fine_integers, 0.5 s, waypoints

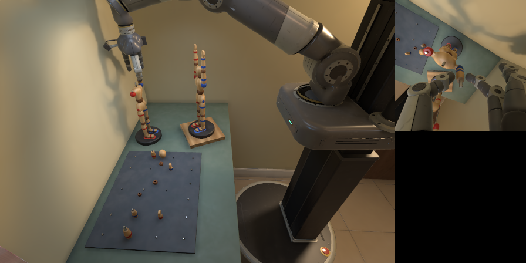R 730 -261 333, -1 -5 -100, 39 -92 5, 23, tips 0 -24 175, 30 95 176, 0 22 178, -30 95 176. Base. Camera 432 596 692, 4 -77 -63, -100 -2 -4
72965,-26133,33292,30275,6117,-249,2310,0,-2424,17514,3034,9456,17615,0,2216,17771,-3034,9495,17639,0,0,0

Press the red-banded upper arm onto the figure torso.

71422,-26736,34502,30281,6115,-257,2685,0,-2625,17541,3034,12368,15808,0,2416,17771,-3034,12345,15806,-1,1,1
